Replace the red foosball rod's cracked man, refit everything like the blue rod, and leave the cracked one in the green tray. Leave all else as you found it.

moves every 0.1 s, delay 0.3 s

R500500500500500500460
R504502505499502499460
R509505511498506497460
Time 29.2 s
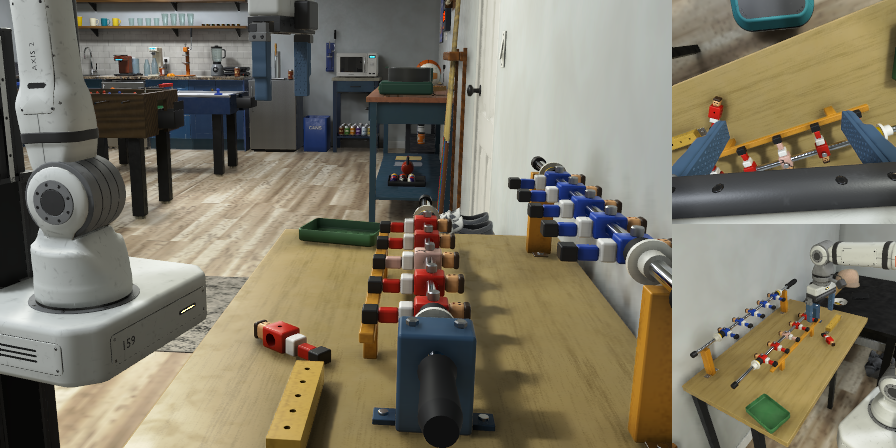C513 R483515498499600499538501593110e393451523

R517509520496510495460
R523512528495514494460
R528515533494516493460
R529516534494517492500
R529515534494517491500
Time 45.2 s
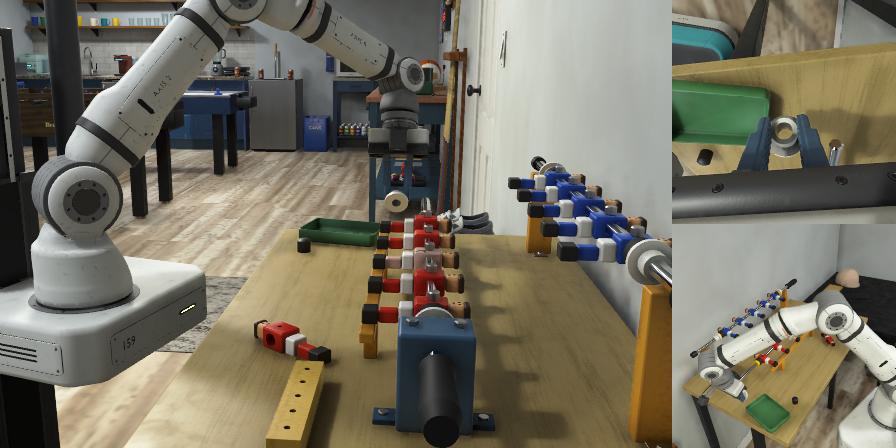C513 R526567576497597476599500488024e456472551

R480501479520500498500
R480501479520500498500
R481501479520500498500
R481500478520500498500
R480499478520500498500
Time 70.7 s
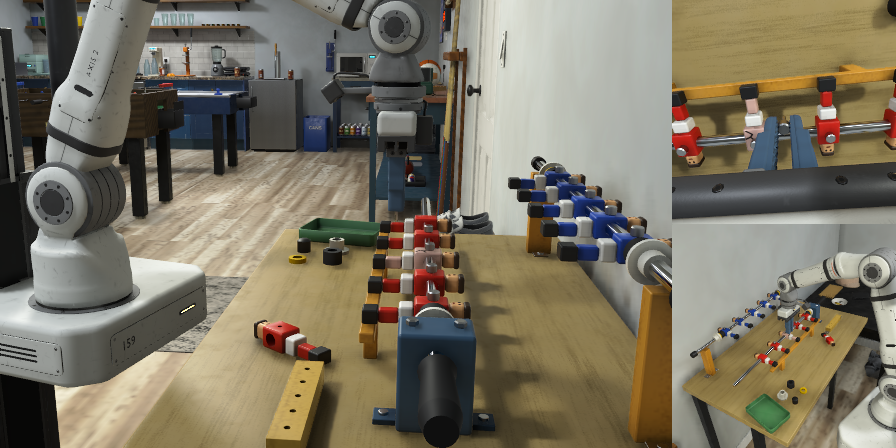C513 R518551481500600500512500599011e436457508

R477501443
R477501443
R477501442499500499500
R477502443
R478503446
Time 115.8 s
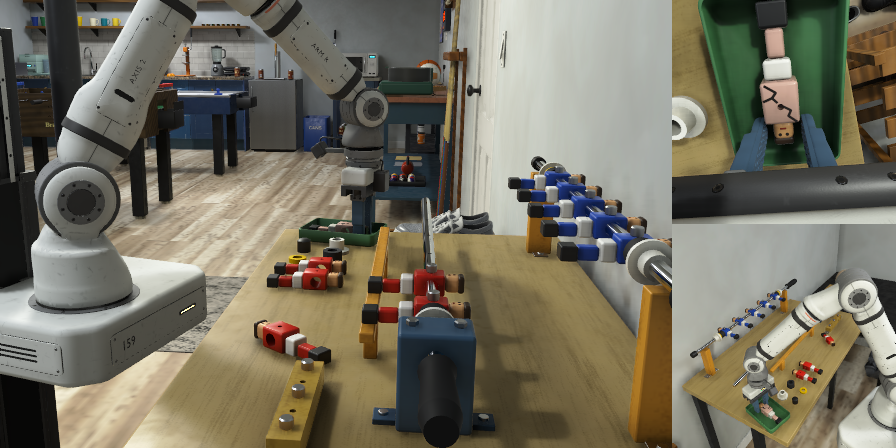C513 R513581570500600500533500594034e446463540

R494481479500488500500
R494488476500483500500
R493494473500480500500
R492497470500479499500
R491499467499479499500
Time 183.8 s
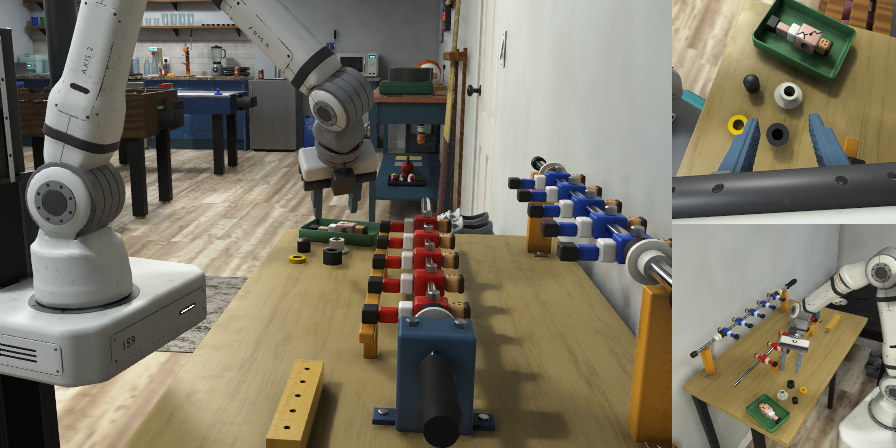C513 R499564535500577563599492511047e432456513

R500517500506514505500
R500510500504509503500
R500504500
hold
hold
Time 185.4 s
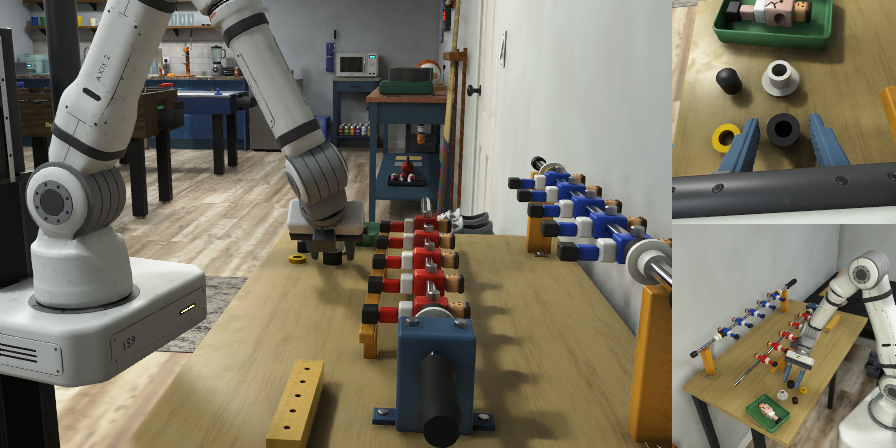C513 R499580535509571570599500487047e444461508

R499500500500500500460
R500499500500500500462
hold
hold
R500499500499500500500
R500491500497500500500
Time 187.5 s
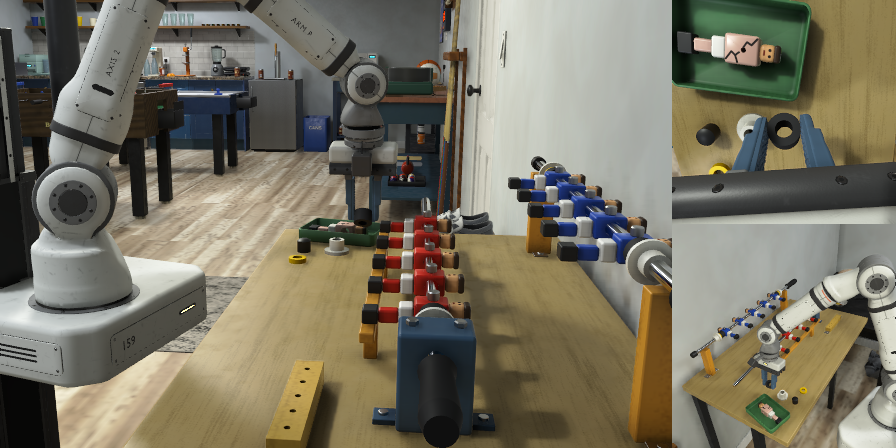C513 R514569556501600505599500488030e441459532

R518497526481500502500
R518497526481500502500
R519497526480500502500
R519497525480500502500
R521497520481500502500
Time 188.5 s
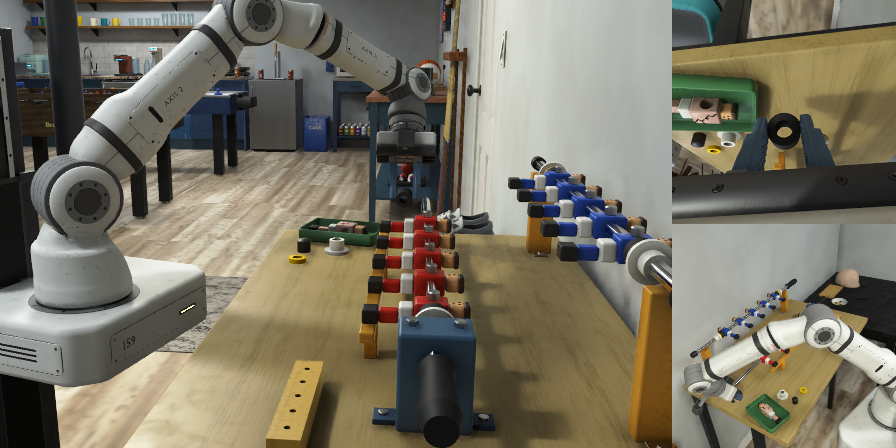C513 R537566579492579439599500487030e468490565

R504499489
hold
R500500500
hold
hold
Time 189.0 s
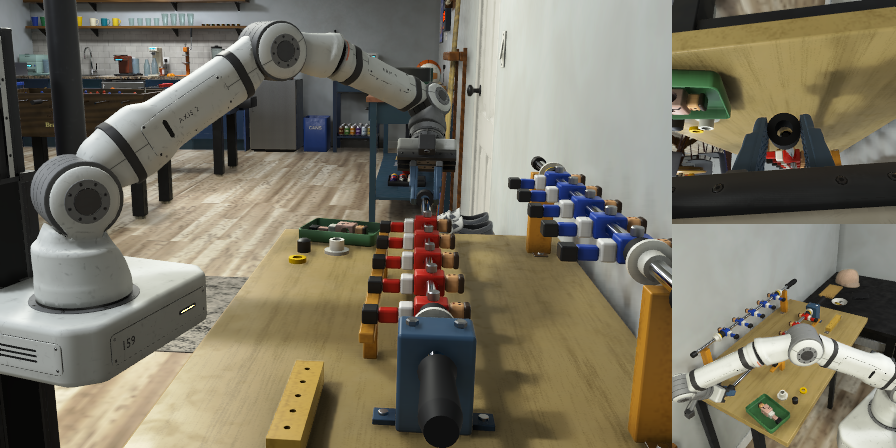C513 R543566575491571430599500487030e473498567

R499500497
R499500493
R498500489
R498500486
R498500483
R498499480
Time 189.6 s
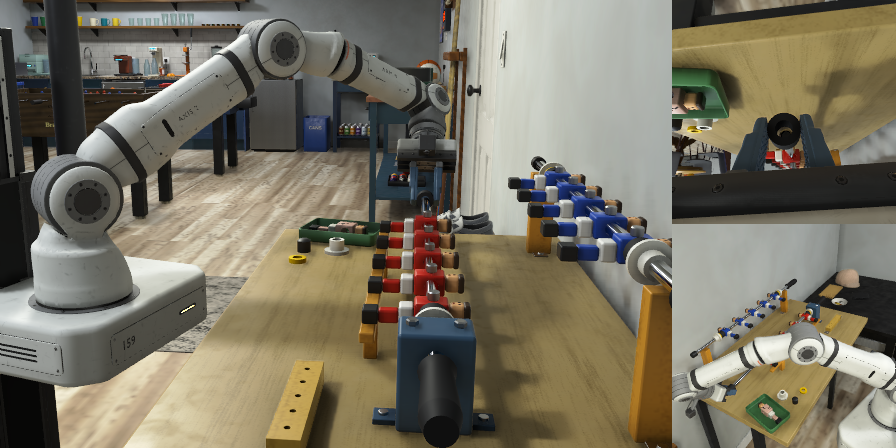C513 R542566573491571430599500487030e473496565

R498499475
R497500469
R495500457
R495499446
R494500440
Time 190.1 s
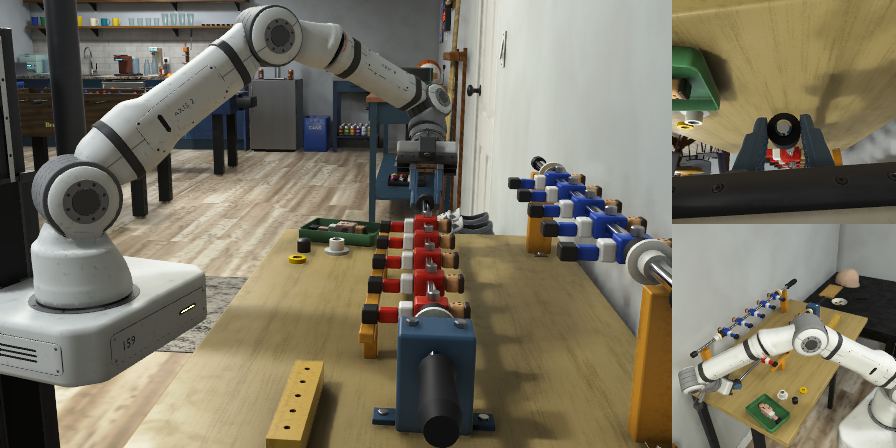C513 R541566562491571430599500487030e471489560

R494500442
R495500450
R496500461
R497500474
R498500483
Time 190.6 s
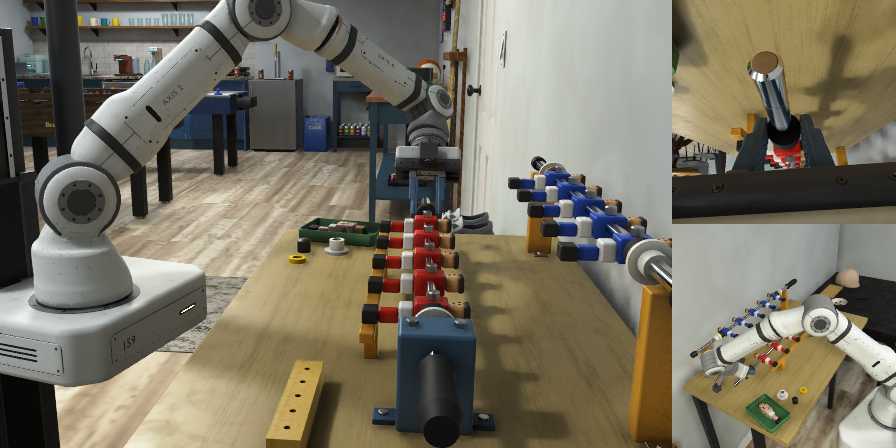C513 R538566539491572431599500487030e468479547

R498500488
R499500490
R499500492
hold
hold
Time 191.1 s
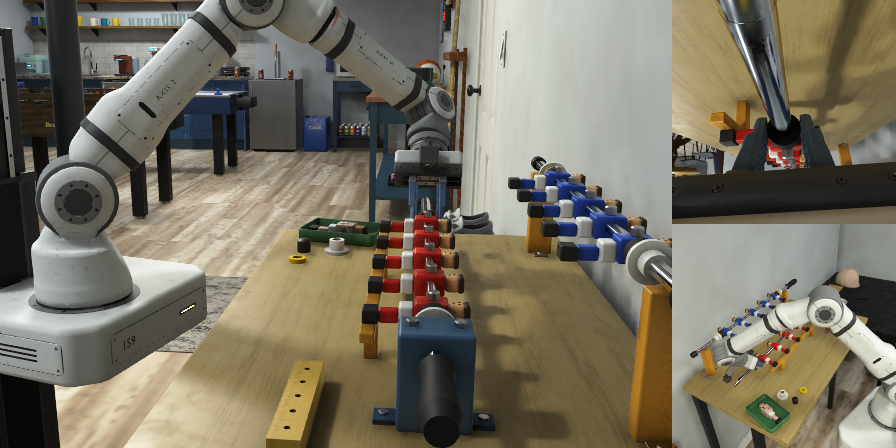C513 R537566530491571431599500488030e466477543

R499499496499500500515
R499498498
R499497499
R500496502
R500490502504500499500
R498483501510500499500
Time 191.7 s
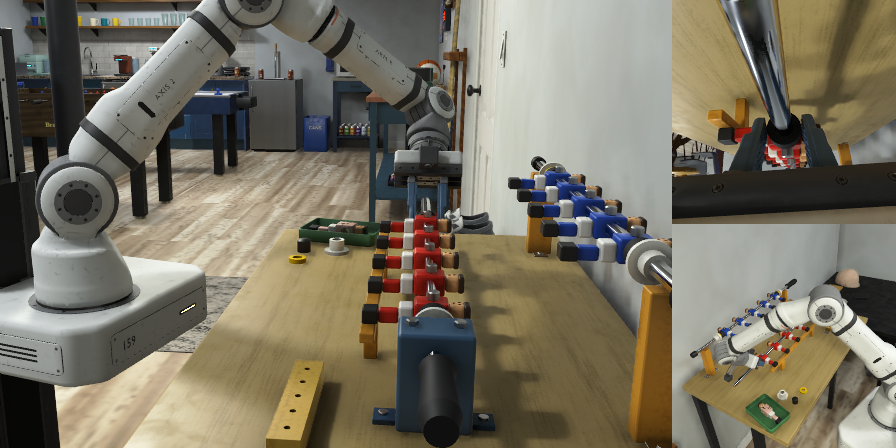C513 R537566529491571430599500488042e466477543

R493478500516500498500
R488478501519500498500
R482481502520500498500
R477486502520500498500
R473492502520500498500
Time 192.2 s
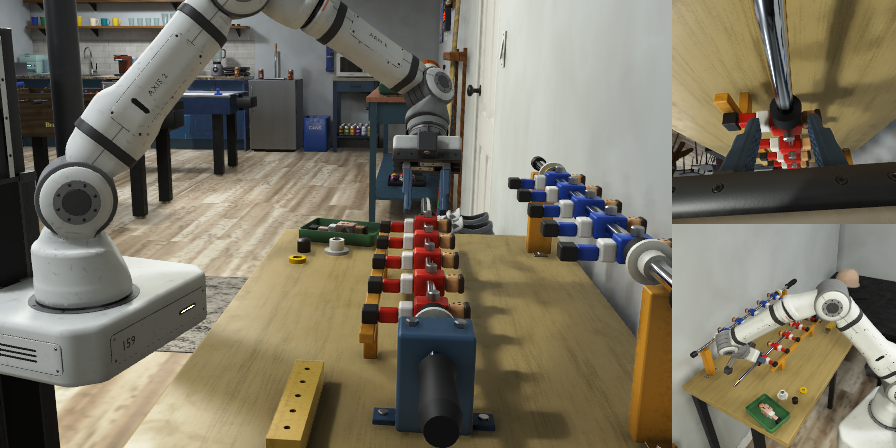C513 R535559530493581442599500488045e458469537

R468495502520500498500
R465498502520500498500
R463500503520500498500
R463501503520500498500
R462500503520500498500
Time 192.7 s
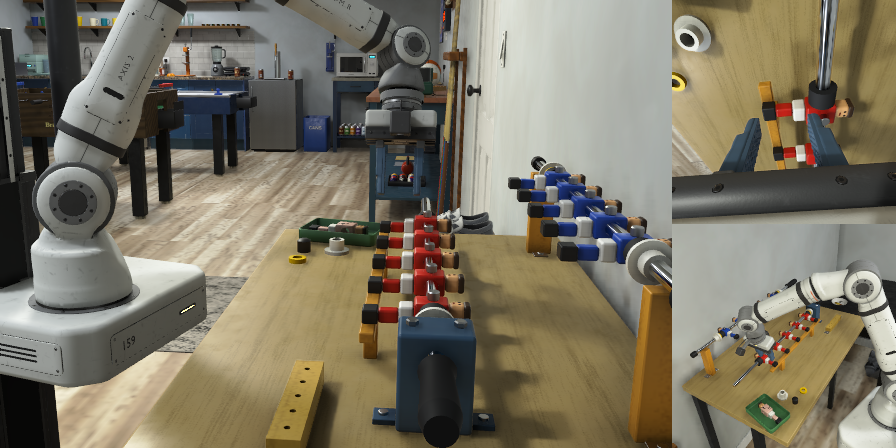C513 R522554531497596473599500488045e439458528

R463500503520500498500
R464500503520500498500
R467503503520500498500
R470506503520500499500
R474510503520500499500
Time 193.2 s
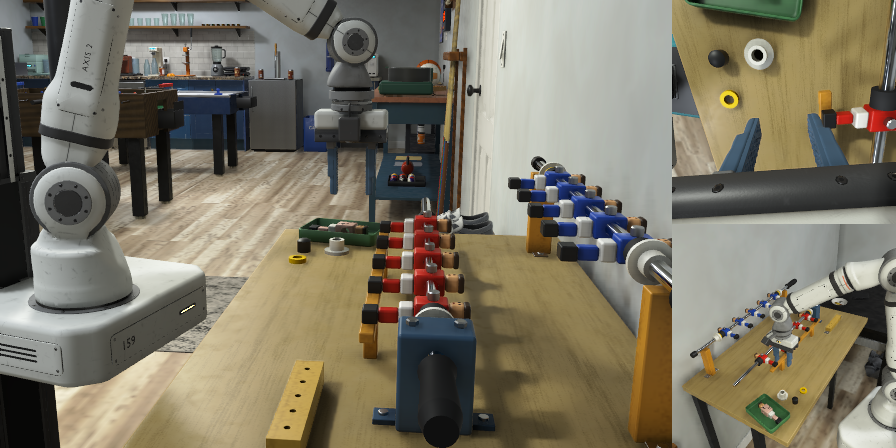C513 R503554533502600507599499487045e418452521

R477513503519500498500
R481516503519500498500
R484519503520499498500
R490523503520499498500
R493525503519500497500
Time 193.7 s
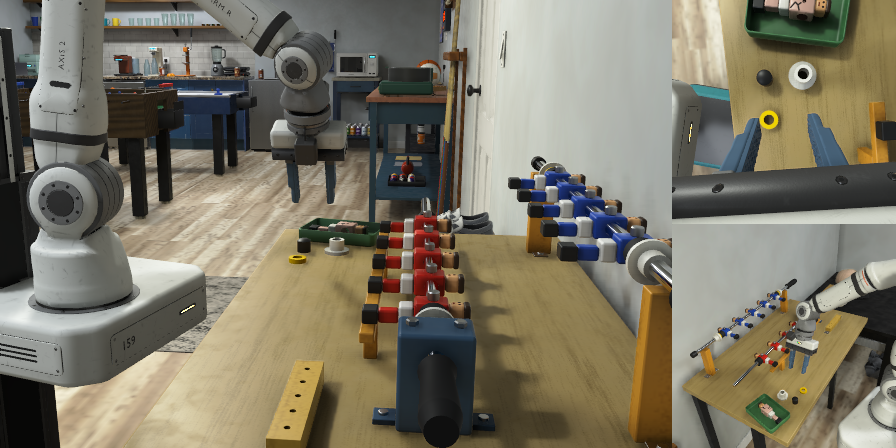C513 R489559535506591540599500487045e411451519

R496524503516500498500
R498520502513500498500
R499512501508500499500
hold
hold
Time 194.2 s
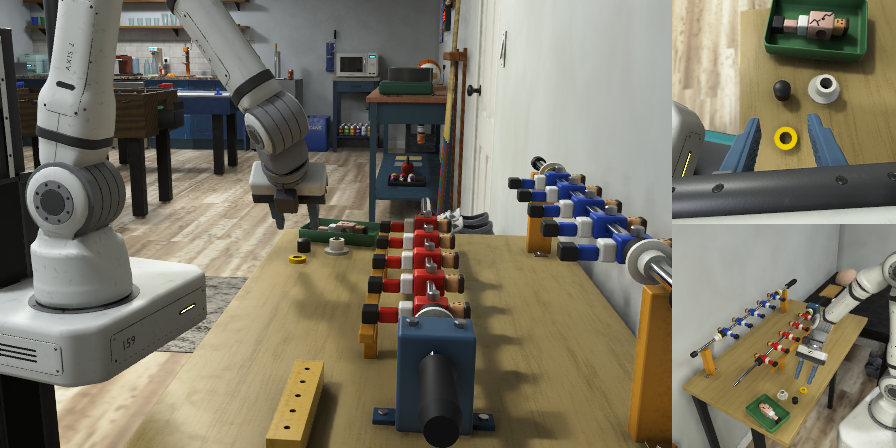C513 R484570537508574567599500487045e426454513

R500500500
hold
R500505500
R500512500
R500519500
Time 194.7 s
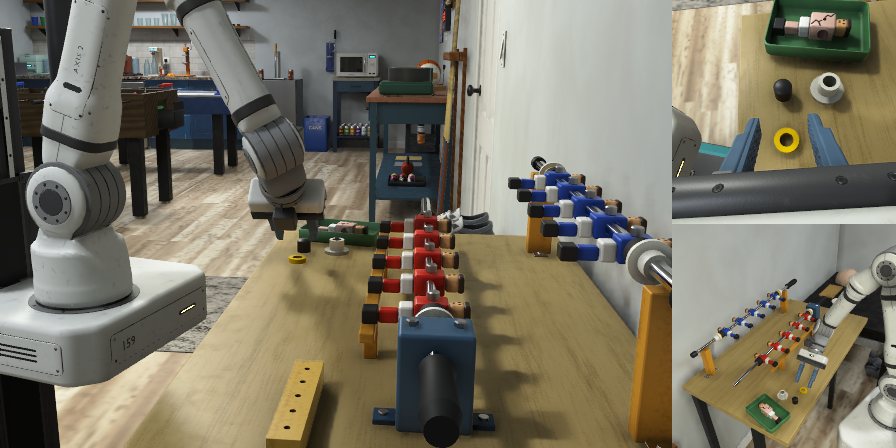C513 R484572537509571570599500487045e428454512

R500521500
R500516500
R500508499
hold
hold
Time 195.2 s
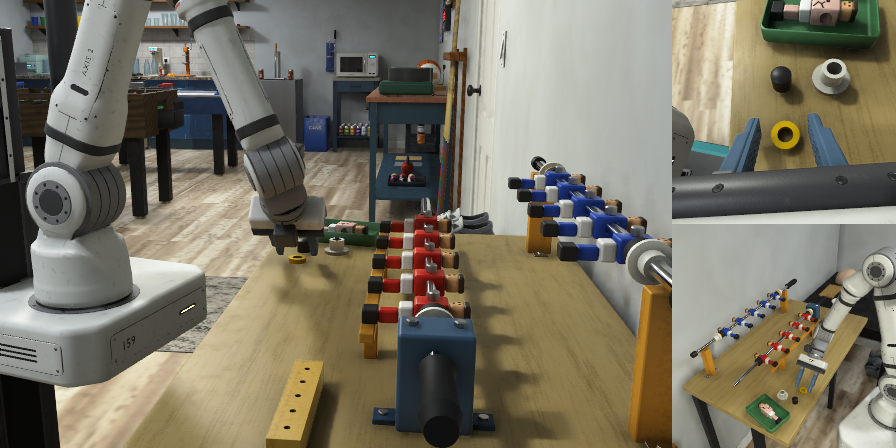C513 R484581537509571570599500487045e436457509

hold
R500500500500500500460
R500500500500500500460
R500500500500500500460
R500500500500500500460
R500500500500500500466
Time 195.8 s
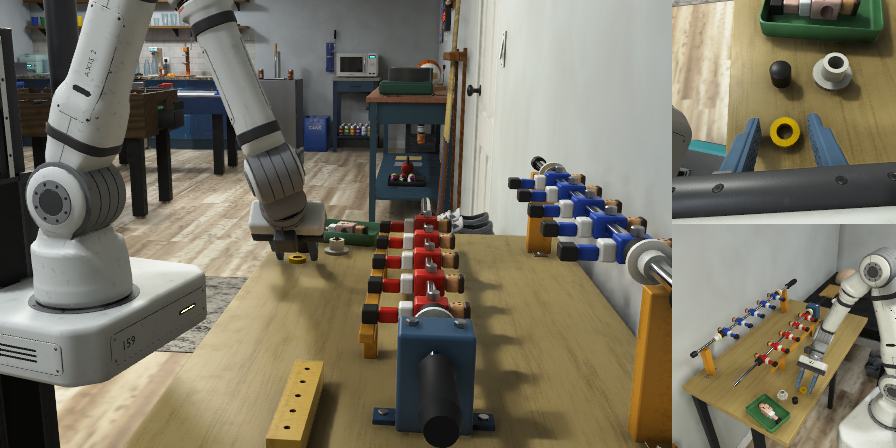C513 R484581537509571570599500487044e437457509

hold
R500498500
R500490500497500500500
R500482500493500501500
R502476503488500501500
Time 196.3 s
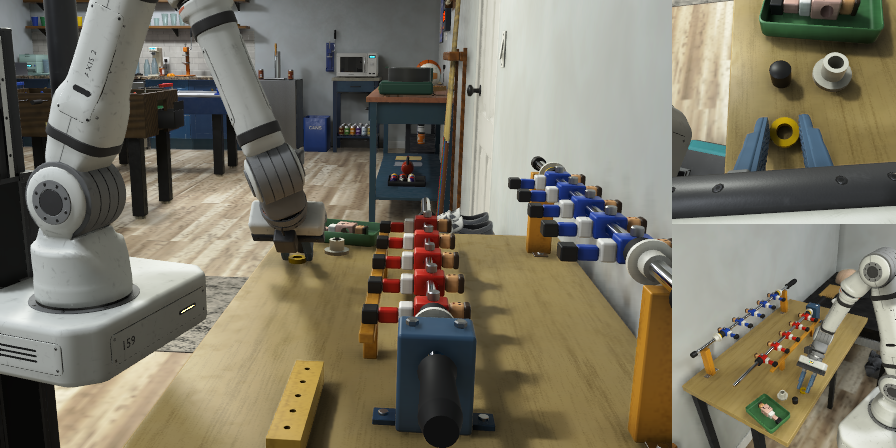C513 R484581537509571570599500487028e436457509

R506476506484500502500
R512481512481500503500
R518488517480500503500
R523495521481500502500
R525499524481500502500
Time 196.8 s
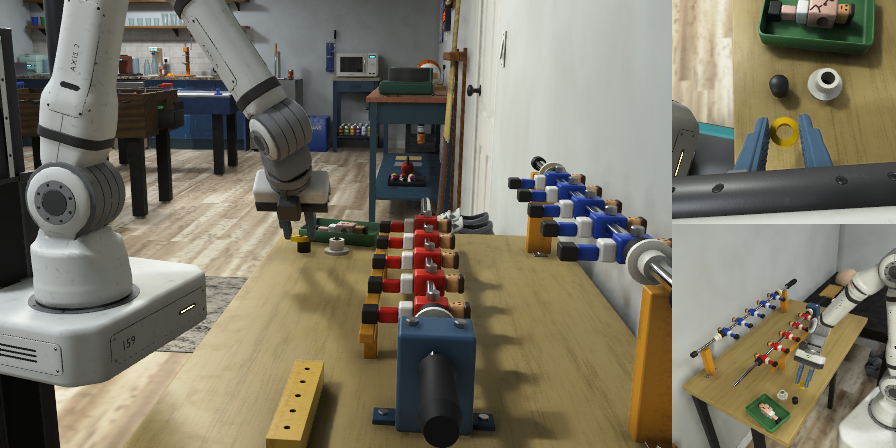C513 R487571539507585553599500487028e421453517

R526500525481500502500
R527499526480501502500
R527499525480501502500
R527499525480501502500
R527499524480500502500
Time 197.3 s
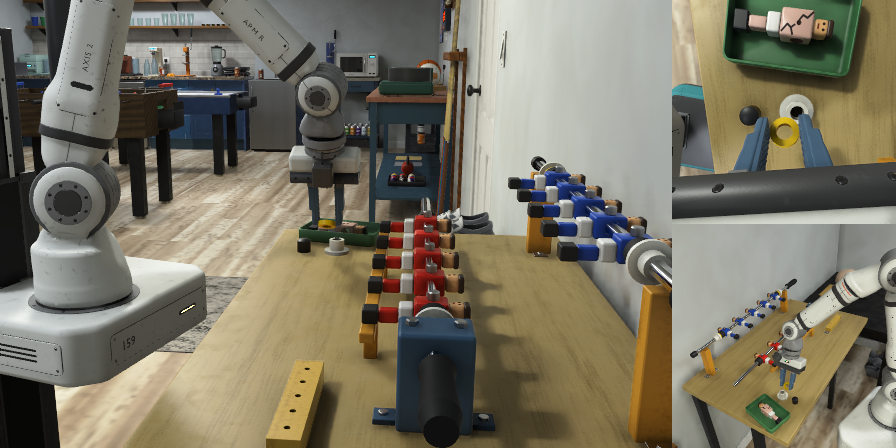C513 R501569551502598518599500488028e427454524

R526498524480500502500
R526497524480500502500
R526497525481501502500
R527497525481501502500
R527497525480500502500
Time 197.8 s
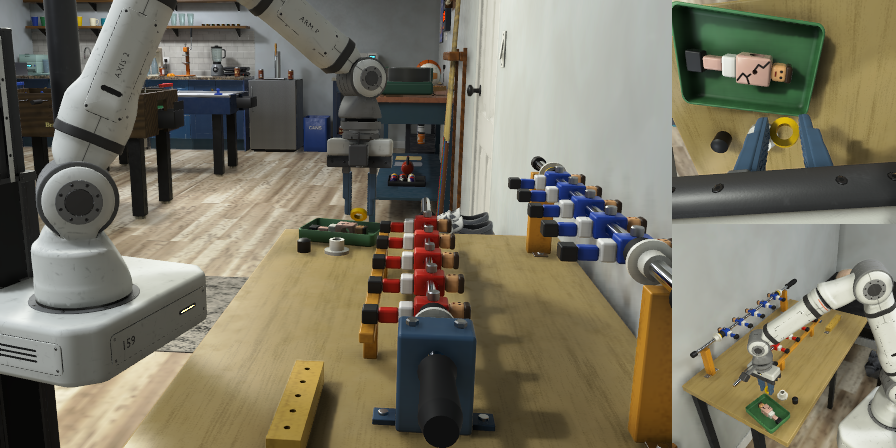C513 R514568562498599487599500488028e443461538

R526497525480500502500
R526497523480500502500
R526497518481500502500
R527498513482499502500
R528499505483499502500
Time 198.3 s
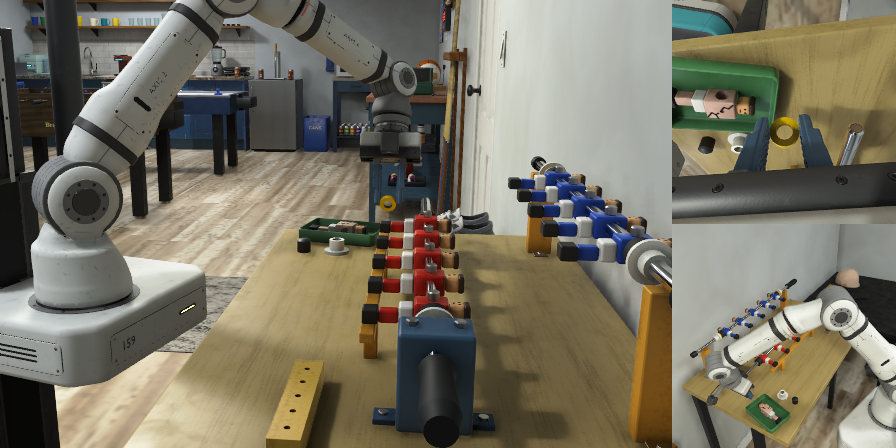C513 R528566575494589454599500487028e459477556

R528500499485500502500
R521501491489500501500
R513501486493500500500
R505499489
hold
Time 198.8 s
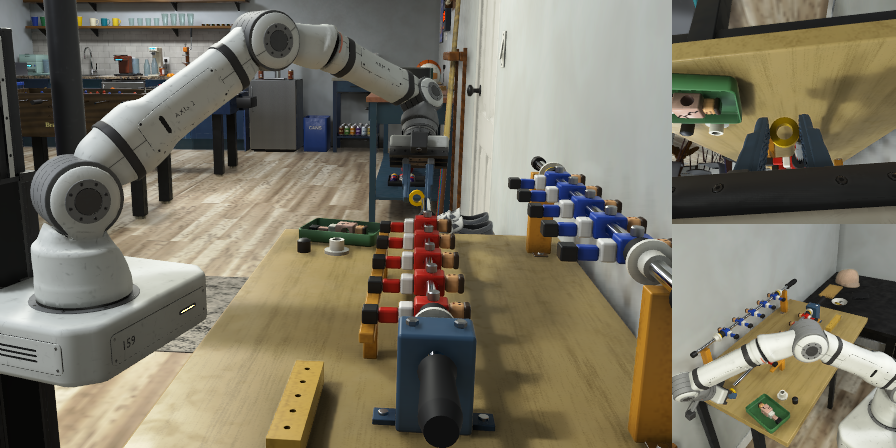C513 R541566577491573432599500487028e472496567

hold
hold
R499500497
R499500493
R498499489
R498500487
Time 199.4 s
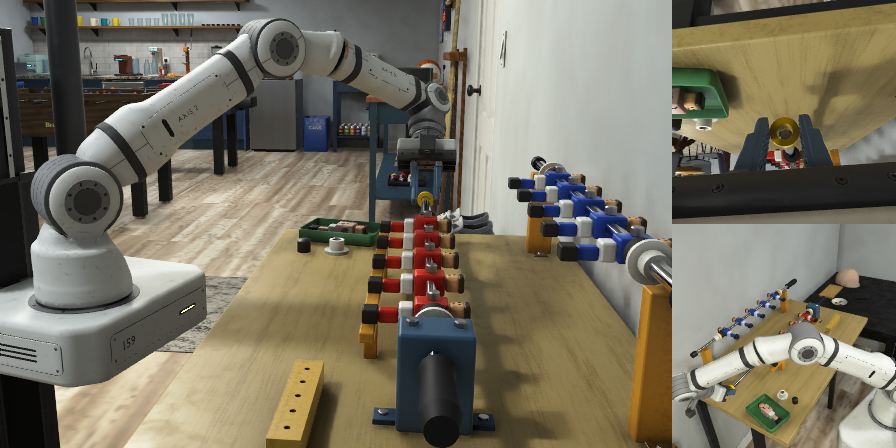C513 R542566574491571430599499487028e473497566

R498500484
R498500481
R498500476
R497499472
R496500463
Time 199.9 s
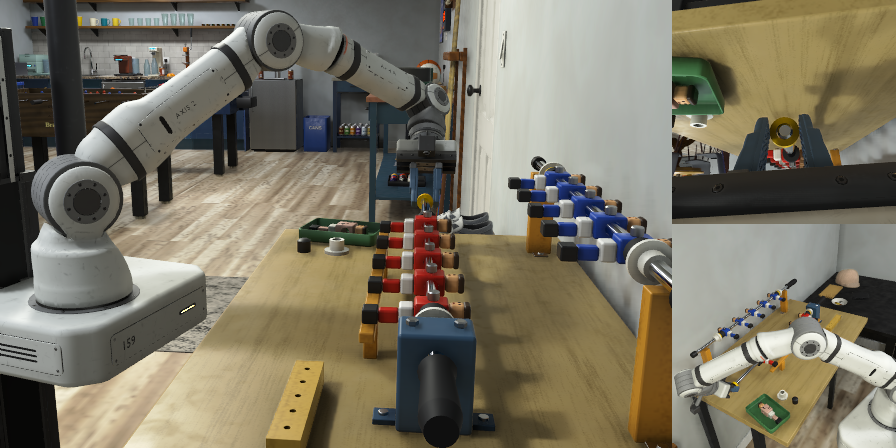C513 R542566568492571430599499488028e472492562

R496500457
R495500454
R495500455
R496500463
R497500472
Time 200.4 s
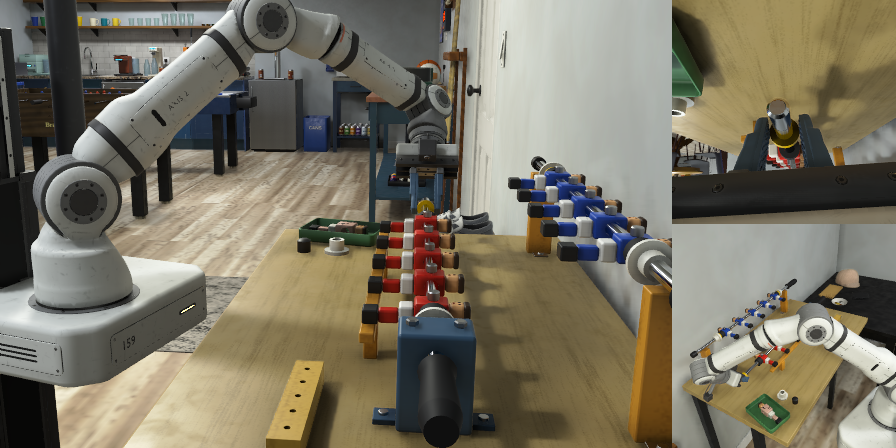C513 R540566550491571430599500487028e469483553

R498499482
R499499488
hold
hold
hold
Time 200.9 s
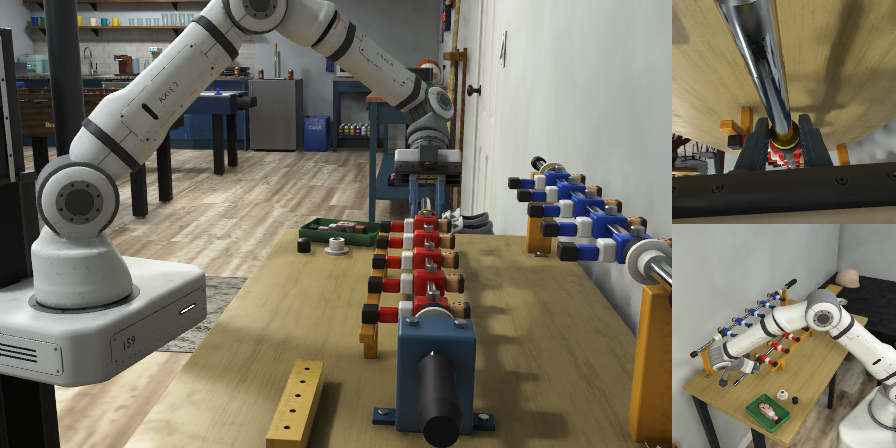C513 R538566535491571430599500488028e467479546

R499499499499500500513
R500498499
R500497499
R500496501501500500500
R499491502506500500500
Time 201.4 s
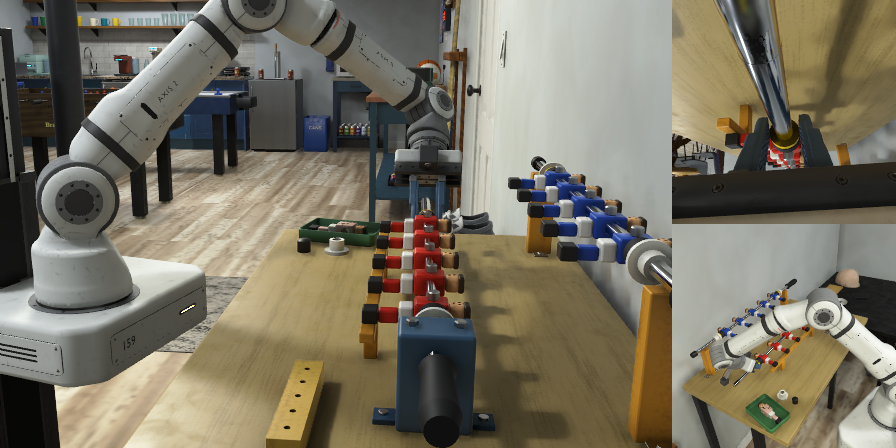C513 R538566534491571430599500488037e467479546

R498484503511500499500
R495480503516500498500
R492481505518500498500
R488484505519500498500
R486486506520500498500
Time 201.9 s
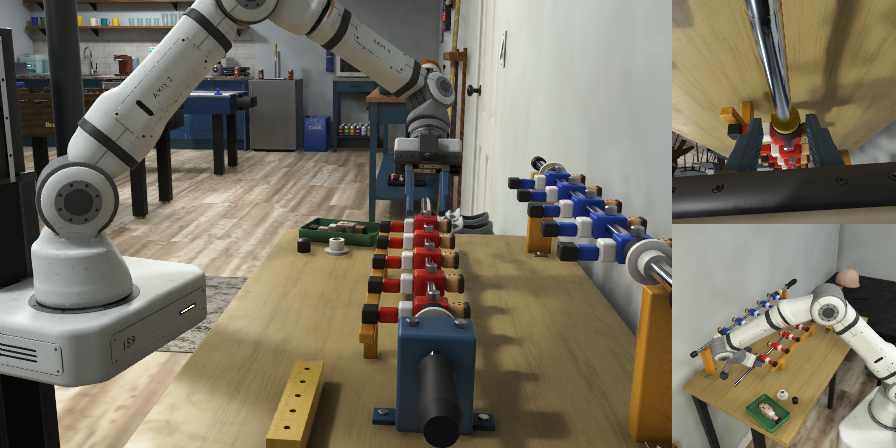C513 R537561536492580440599500488041e462474542

R482490507520500498500
R479492508520500498500
R475496509519500498500
R473498508520500498500
R472499508520500498500
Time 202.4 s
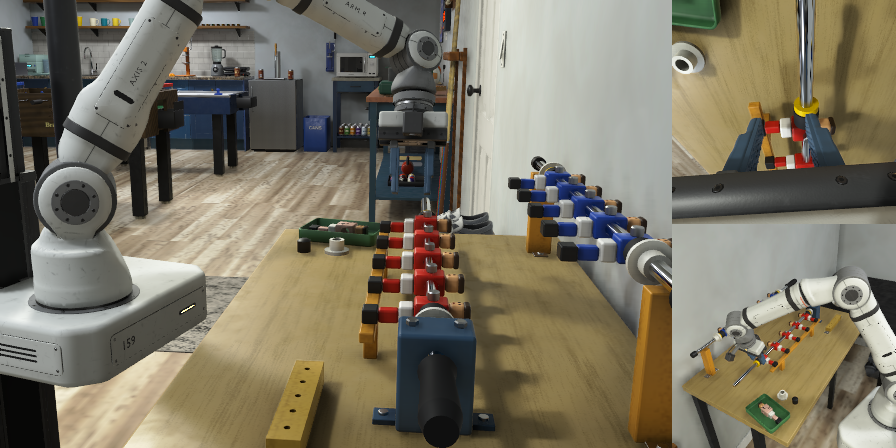C513 R529555539496595470599500488041e449463533

R472500508520500498500
R472502509519500498500
R473503509519500498500
R476505508520500498500
R479507508520500498500
